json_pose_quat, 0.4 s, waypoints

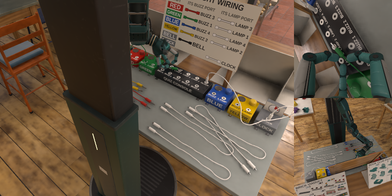R 436 73 74, 20 -48 -86, -34 78 -52, 23, tips 0 -20 137, 17 10 136, -17 10 136. Base. Camera -417 -411 781, 57 43 -70, 60 -80 1
{"arm": {"position": [0.436, 0.073, 0.074], "rotation": [0.051, -0.197, 0.943, -0.263], "gripper": 0.023, "thumb": [0.000, -0.020, 0.137], "index": [0.017, 0.010, 0.136], "middle": [-0.017, 0.010, 0.136]}, "base": [0.000, 0.000, 0.000]}

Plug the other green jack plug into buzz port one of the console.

{"arm": {"position": [0.442, 0.061, 0.052], "rotation": [0.052, -0.197, 0.943, -0.262], "index": [0.017, 0.009, 0.136]}}
